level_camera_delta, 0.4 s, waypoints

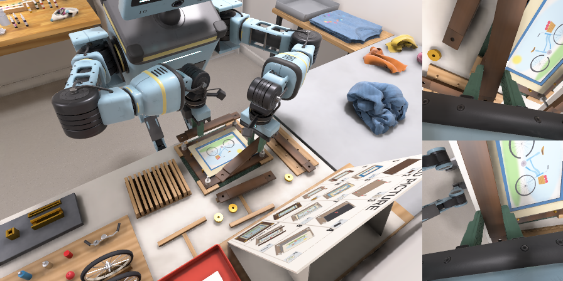R -55 626 603, 0 100 0, 49 0 -87, 31. L 137 620 525, 1 100 0, -70 1 71, 31. Base. Camera 706, -1 75 66, 100 1 0

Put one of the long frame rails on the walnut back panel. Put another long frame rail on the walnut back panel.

R503507499500497500490 L479506482501529500490 B500500500
